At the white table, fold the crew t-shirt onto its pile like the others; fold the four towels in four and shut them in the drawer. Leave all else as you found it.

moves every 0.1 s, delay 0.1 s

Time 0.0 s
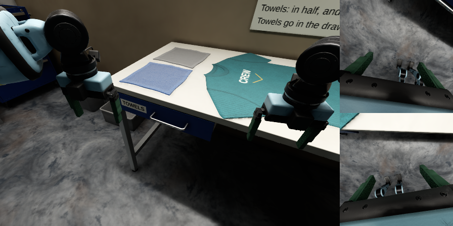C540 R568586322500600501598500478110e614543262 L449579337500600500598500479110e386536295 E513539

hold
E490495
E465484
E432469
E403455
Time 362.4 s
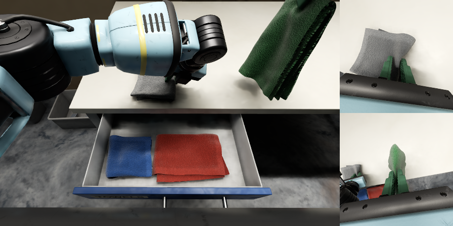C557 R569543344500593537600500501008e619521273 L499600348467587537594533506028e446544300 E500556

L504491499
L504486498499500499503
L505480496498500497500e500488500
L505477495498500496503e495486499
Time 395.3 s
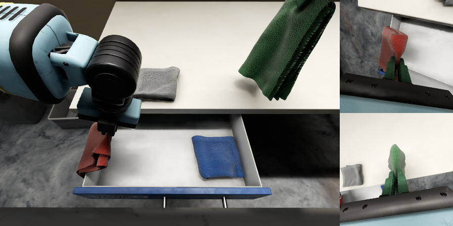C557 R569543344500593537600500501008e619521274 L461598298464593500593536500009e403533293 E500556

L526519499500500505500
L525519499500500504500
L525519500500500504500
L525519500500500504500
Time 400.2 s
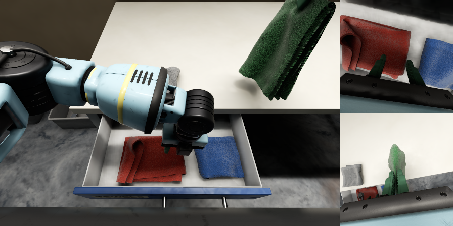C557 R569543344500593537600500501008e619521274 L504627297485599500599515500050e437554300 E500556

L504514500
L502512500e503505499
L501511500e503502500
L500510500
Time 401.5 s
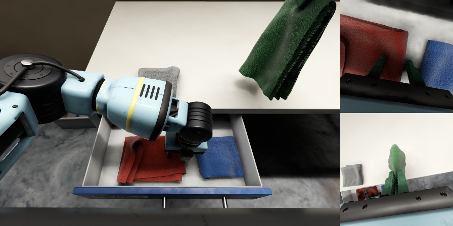C557 R569543344500593537600500501008e619521274 L505636297485599500599515500043e440559299 E500556

L503501500500500499491
L503502500
L503502499500500499494
L503502499
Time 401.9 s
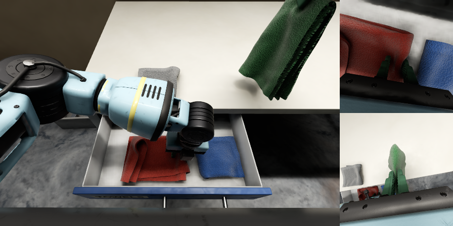C557 R569543344500593537600500501008e619521274 L506636297486599500599514500024e441559299 E500556

L503502500500500500493
L503502500
L503502500500500499492
L503502500
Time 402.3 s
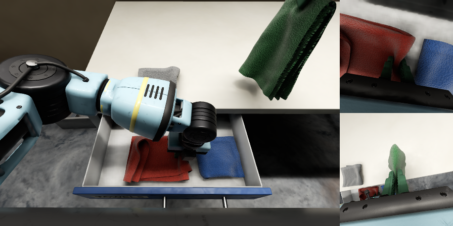C557 R569543344500593537600500501008e619521274 L507636297485599500599515500014e442559299 E500556

L502503500499500500493
L502502500
L502502500500500500494
L503503500500500499494
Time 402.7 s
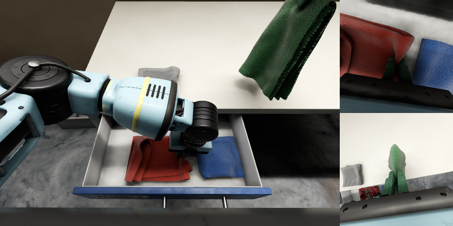C557 R569543344500593537600500501008e619521274 L508636297485599500599515500011e443560299 E500556

L502503500500500499495
L502502500
hold
hold
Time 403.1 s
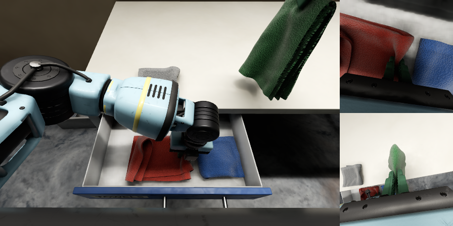C557 R569543344500593537600500501008e619521274 L509636297486599500599514500011e443560299 E500556

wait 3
L498502499500500500500
L495501499500500501500
L493500500500500502500
L492499500500500502500
L493498500500500502500
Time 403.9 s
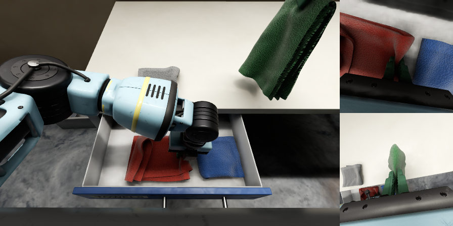C557 R569543344500593537600500501008e619521274 L508636297485599500599515500010e442559299 E500556

L494498500500500502510
hold
L499499500
L500498500
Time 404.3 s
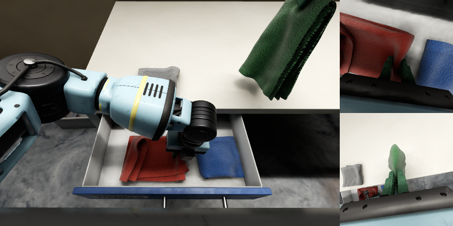C557 R569543344500593537600500501008e619521274 L506635297483598500598517500020e442559299 E500556

L500498500500500500512
L500498500
L500497500500500500504
L498492500
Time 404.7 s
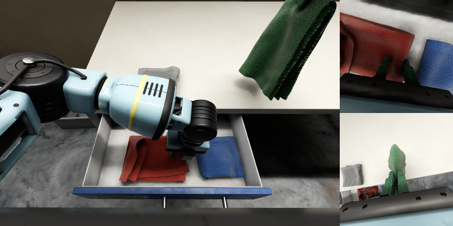C557 R569543344500593537600500501008e619521274 L506634297482598500598518500032e441558299 E500556

L497487500500500501504
L495482500500500502500
L493478499500500503505e497484502
L492479499500500503500e495483502
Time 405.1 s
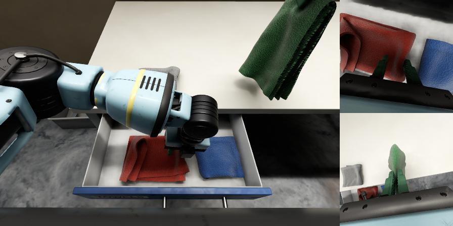C557 R569543344500593537600500501008e619521273 L504629297481598500598519500040e440555300 E500556

L490484499500500503505
L486490499500500503500
L481494499500500503505
L476497498499500504500
